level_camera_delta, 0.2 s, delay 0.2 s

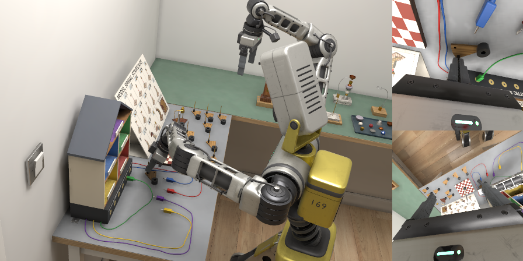R 260 668 1494, 0 100 0, -40 0 -92, 110. L -47 1109 1422, -42 91 7, -15 0 -99, 2. Base. Camera 1142, 7 54 84, 99 -12 0

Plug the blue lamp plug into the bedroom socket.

R500500500 L500500500500500500527 B500500500
